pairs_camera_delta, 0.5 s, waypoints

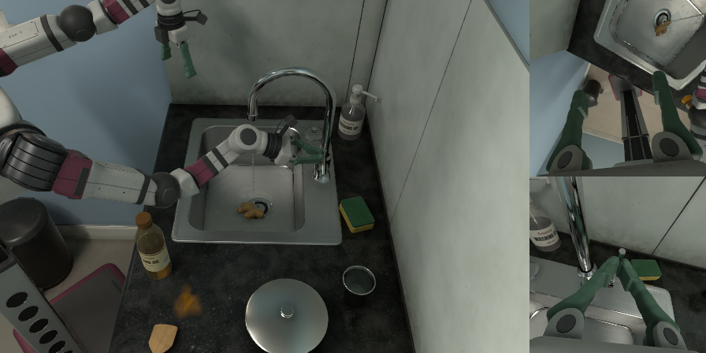R 142 -56 1221, 92 18 34, 7 79 -61, 0. L -237 -308 1248, -1 67 74, 69 54 -48, 100. Camera 1857, 1 -67 -74

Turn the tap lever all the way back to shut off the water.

R: position x=+21 y=-1 z=-1 rotation rx=-0.1 ry=-0.4 rz=+0.3 | L: position x=+3 y=+1 z=+2 rotation rx=+0.0 ry=-0.2 rz=+0.1
